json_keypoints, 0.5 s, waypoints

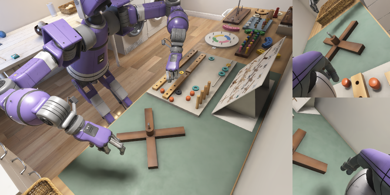R 511 -396 172, 0 0 -100, 91 42 1, 96, tips 15 -12 123, 24 105 124, 6 106 125, -10 40 66. L 465 115 108, 9 1 -100, -26 96 -1, 42, tips 15 -3 124, 16 -77 109, 6 -44 74, -10 -41 66. Base. Camera 876 -542 736, -49 52 -70, 79 61 -10
{"right": {"points": [510.4, -396.2, 292.5, 458.0, -419.6, 172.2, 563.6, -371.5, 172.8], "thumb": [15.0, -12.3, 123.0], "index": [23.7, 105.4, 124.3], "middle": [6.1, 106.3, 125.3], "ring": [-10.2, 40.4, 66.4]}, "left": {"points": [454.4, 114.0, 227.3, 457.0, 145.2, 107.4, 473.4, 85.5, 108.2], "thumb": [15.5, -3.5, 124.4], "index": [16.2, -77.2, 109.1], "middle": [5.9, -43.5, 74.1], "ring": [-9.9, -40.5, 65.7]}, "base": [0.0, 0.0, 0.000]}

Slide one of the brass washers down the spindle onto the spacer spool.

{"right": {"points": [510.3, -395.9, 292.8, 457.9, -419.5, 172.5, 563.5, -371.4, 173.1], "thumb": [14.9, -12.0, 123.1], "middle": [5.4, 106.3, 125.3], "ring": [-10.2, 40.4, 66.3]}, "left": {"points": [422.8, 237.8, 193.7, 437.2, 261.1, 74.7, 438.2, 215.3, 74.7], "thumb": [14.8, -15.3, 113.7], "index": [16.3, -71.9, 107.4], "middle": [5.9, -43.5, 74.0], "ring": [-9.9, -40.6, 65.8]}, "base": [0.0, 0.1, 0.000]}
